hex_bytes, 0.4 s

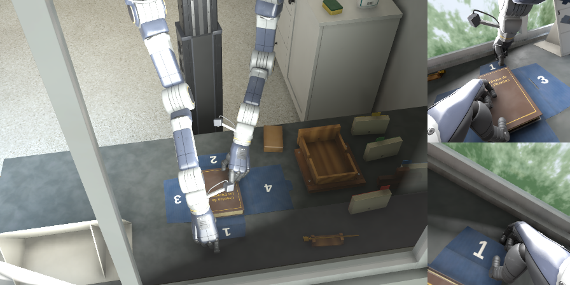R -26 1285 755, 18 96 20, 14 17 -97, 18, tips 17 24 107, 17 70 108, 6 43 75, -10 40 66, -21 39 60. L 3 1258 975, -43 90 -6, -14 0 99, 30, tips 16 -16 107, 16 -78 107, 6 -43 74, -10 -40 66, -21 -39 59. Base. Camera 1285, -2 74 67, 100 3 0

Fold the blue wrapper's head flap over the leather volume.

7F377C7DB7FC80681CD04800800800800800800800800800800800800800800800800800800800800800B138007F07FF800800800800800800800800800800800800800800800
